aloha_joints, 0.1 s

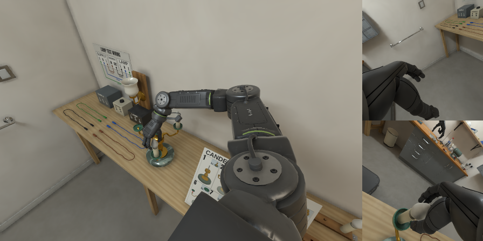R joints 64 70 -81 84 120 -64 -82, 470 -353 1063, 0 -1 -100, 13 99 -1, 39, tips 12 14 104, 20 65 105, 5 65 106, -8 34 55, -18 33 49. L joints 3 96 -32 132 45 -31 71, 402 301 1098, 0 -27 -96, -100 -1 0, 65, tips 13 -1 104, 20 -78 106, 5 -78 105, -8 -34 55, -18 -33 50. Torso joints 917. Base. Head -53 41. Camera 104 -67 1595, 45 -60 -66, -79 -61 0
[0.053, 1.681, -0.552, 2.298, 0.779, -0.539, 1.237, 0.81, 0.013, -0.001, 0.104, 0.020, -0.078, 0.106, 0.005, -0.078, 0.105, -0.008, -0.034, 0.055, -0.018, -0.033, 0.050, 1.119, 1.227, -1.406, 1.472, 2.099, -1.121, -1.435, 0.48, 0.012, 0.014, 0.104, 0.020, 0.065, 0.105, 0.005, 0.065, 0.106, -0.008, 0.034, 0.055, -0.018, 0.033, 0.049, 0.917, 0.000, 0.000, 0.000, -0.919, 0.721]

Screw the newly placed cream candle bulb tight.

[0.053, 1.679, -0.550, 2.297, 0.782, -0.540, 1.233, 0.81, 0.013, -0.001, 0.105, 0.020, -0.077, 0.105, 0.005, -0.078, 0.105, -0.009, -0.034, 0.055, -0.017, -0.033, 0.050, 1.120, 1.225, -1.407, 1.470, 2.098, -1.123, -1.433, 0.40, 0.012, 0.019, 0.104, 0.020, 0.060, 0.105, 0.005, 0.059, 0.106, -0.008, 0.034, 0.056, -0.017, 0.033, 0.050, 0.917, 0.000, 0.000, 0.000, -0.918, 0.721]
